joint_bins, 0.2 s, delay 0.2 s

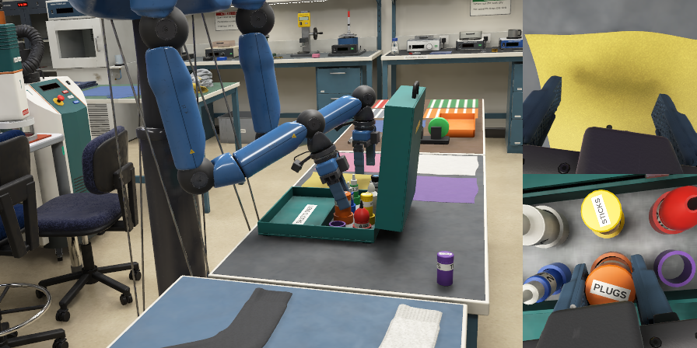R joints -43 1 113 -11 -95 26, 416 41 70, 36 8 -93, 24 -97 1, 43. L joints 39 -2 117 0 -115 -39, 335 424 57, 0 0 -100, 0 -100 0, 94. Torso joints 698. Base. Camera 975 -1358 586, -48 83 -28, 87 48 -6

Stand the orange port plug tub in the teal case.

128 127 125 128 132 129 102 128 128 128 128 128 128 255 128 128 128 128
